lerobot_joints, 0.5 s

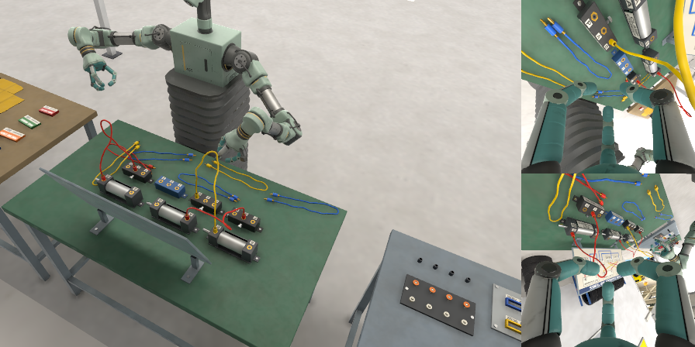R joints 40 75 -16 124 -92 83 104, 413 -263 351, 32 70 -64, -22 72 66, 28, tips 0 -22 133, 19 11 132, -19 11 132. L joints 30 53 1 113 142 -135 -104, 430 325 242, 19 -51 -84, 96 -10 27, 40, tips 0 28 147, 24 -14 147, -25 -14 146. Torso joints 435. Base. Camera 1332 899 1234, -64 -28 -71, -46 89 6
{"right_j1.pos": 39.9, "right_j2.pos": 74.6, "right_j3.pos": -16.4, "right_j4.pos": 123.5, "right_j5.pos": -91.8, "right_j6.pos": 83.4, "right_j7.pos": 103.8, "right_grip.pos": 20, "right_thumb_x.pos": 0.0, "right_thumb_y.pos": -21.8, "right_thumb_z.pos": 132.6, "right_index_x.pos": 18.9, "right_index_y.pos": 11.1, "right_index_z.pos": 132.2, "right_middle_x.pos": -19.2, "right_middle_y.pos": 11.0, "right_middle_z.pos": 132.3, "left_j1.pos": 29.6, "left_j2.pos": 52.9, "left_j3.pos": 1.0, "left_j4.pos": 112.5, "left_j5.pos": 141.7, "left_j6.pos": -135.1, "left_j7.pos": -104.3, "left_grip.pos": 28, "left_thumb_x.pos": 0.0, "left_thumb_y.pos": 28.1, "left_thumb_z.pos": 147.0, "left_index_x.pos": 24.1, "left_index_y.pos": -13.6, "left_index_z.pos": 146.6, "left_middle_x.pos": -24.6, "left_middle_y.pos": -14.2, "left_middle_z.pos": 146.4, "t1.pos": 435.4, "forward.pos": 0.0, "left.pos": 0.0, "turn_left.pos": 0.0}

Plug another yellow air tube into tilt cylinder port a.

{"right_j1.pos": 40.7, "right_j2.pos": 74.2, "right_j3.pos": -16.8, "right_j4.pos": 123.9, "right_j5.pos": -92.4, "right_j6.pos": 83.7, "right_j7.pos": 104.5, "right_grip.pos": 20, "right_thumb_x.pos": 0.0, "right_thumb_y.pos": -22.4, "right_thumb_z.pos": 132.7, "right_index_x.pos": 19.8, "right_index_y.pos": 12.0, "right_index_z.pos": 132.6, "right_middle_x.pos": -19.1, "right_middle_y.pos": 11.0, "right_middle_z.pos": 132.4, "left_j1.pos": 29.2, "left_j2.pos": 52.9, "left_j3.pos": 1.5, "left_j4.pos": 112.1, "left_j5.pos": 141.9, "left_j6.pos": -135.2, "left_j7.pos": -104.8, "left_grip.pos": 28, "left_thumb_x.pos": 0.0, "left_thumb_y.pos": 28.4, "left_thumb_z.pos": 146.9, "left_index_x.pos": 24.4, "left_index_y.pos": -13.9, "left_index_z.pos": 146.5, "left_middle_x.pos": -24.5, "left_middle_y.pos": -14.1, "left_middle_z.pos": 146.5, "t1.pos": 435.4, "forward.pos": 1.0, "left.pos": -94.4, "turn_left.pos": -0.1}
